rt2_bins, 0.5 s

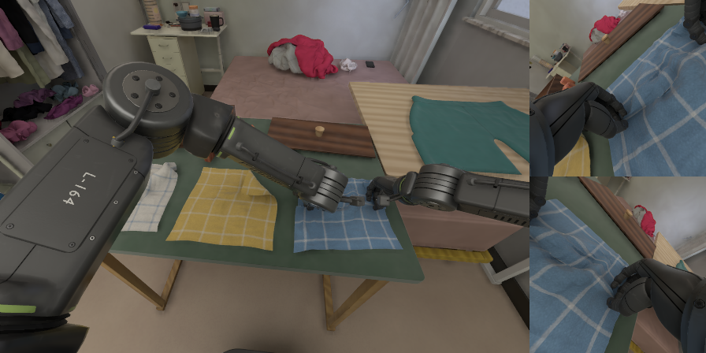R 512 -253 12, 1 0 -100, 99 11 1, 8, tips 13 27 103, 20 55 105, 5 39 104, -8 34 49, -18 34 45. L 493 -77 12, 1 0 -100, -100 -10 0, 1, tips 13 -29 104, 20 -45 105, 6 -39 104, -8 -35 48, -18 -35 44. Base. Camera 133 6 481, 69 6 -72, 9 -100 0

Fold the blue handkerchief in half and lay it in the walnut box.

0 128 128 137 128 128 128 255 128 130 128 127 127 128 128 126 128 128 129 127 128 129 127 128 128 138 128 128 128 255 128 125 128 128 129 128 127 130 128 128 128 128 128 128 128 128 128 128
